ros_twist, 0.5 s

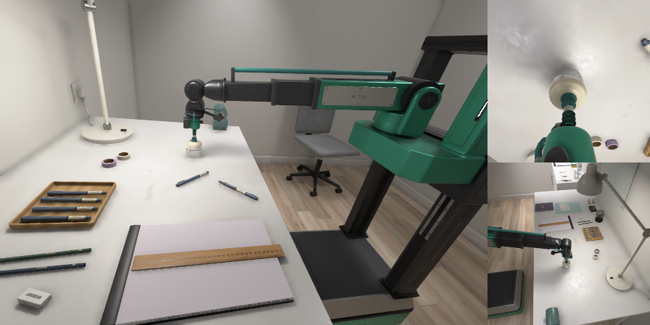R 770 -149 802, 0 0 -100, -4 100 0, 0. Camera 766 670 1146, -22 -86 -45, -98 18 13

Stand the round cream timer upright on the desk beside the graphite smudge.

twist: {linear: {x: 0.000, y: 0.000, z: -0.001}, angular: {x: 0.00, y: 0.00, z: 0.01}}
gripper: {position: 0.040}
